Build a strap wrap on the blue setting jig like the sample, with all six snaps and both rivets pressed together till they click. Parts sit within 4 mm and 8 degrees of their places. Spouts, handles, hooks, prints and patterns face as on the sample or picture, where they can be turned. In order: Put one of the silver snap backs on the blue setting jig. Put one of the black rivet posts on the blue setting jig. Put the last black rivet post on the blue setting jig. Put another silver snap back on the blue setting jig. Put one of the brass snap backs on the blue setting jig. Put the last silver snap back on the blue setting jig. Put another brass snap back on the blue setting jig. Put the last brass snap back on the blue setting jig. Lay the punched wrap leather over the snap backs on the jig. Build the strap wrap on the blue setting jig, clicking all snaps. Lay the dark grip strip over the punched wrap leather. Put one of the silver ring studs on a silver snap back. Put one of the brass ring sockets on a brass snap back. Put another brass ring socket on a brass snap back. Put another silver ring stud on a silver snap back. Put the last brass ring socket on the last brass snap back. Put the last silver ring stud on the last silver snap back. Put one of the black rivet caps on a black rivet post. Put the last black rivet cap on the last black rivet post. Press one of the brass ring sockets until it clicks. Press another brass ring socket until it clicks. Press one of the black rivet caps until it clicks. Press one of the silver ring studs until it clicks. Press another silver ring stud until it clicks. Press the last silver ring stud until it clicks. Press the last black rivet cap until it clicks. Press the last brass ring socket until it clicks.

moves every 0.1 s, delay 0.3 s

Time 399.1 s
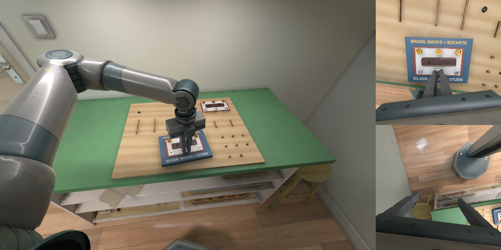C545 R632560273500600500402500522128e653517194 L495627340500600500592500538010e412547350 E512544

L499500499
hold
hold
L499500499500500500514
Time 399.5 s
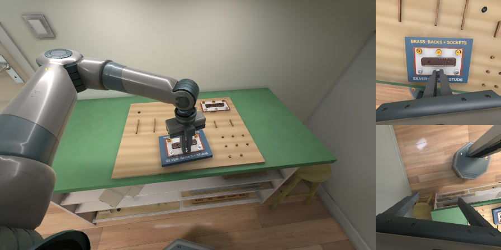C545 R632559273500600500403500522128e653516194 L495626340500600500592500538010e412546350 E512544

hold
hold
hold
L499495499
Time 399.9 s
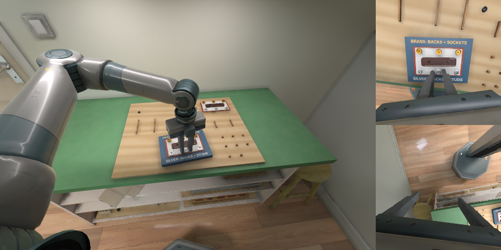C545 R632559273500600500403500522128e653516194 L495627340500600500592500538024e412546350 E512544

L499489499
L501485504
L503486511
L508490524
L514493538
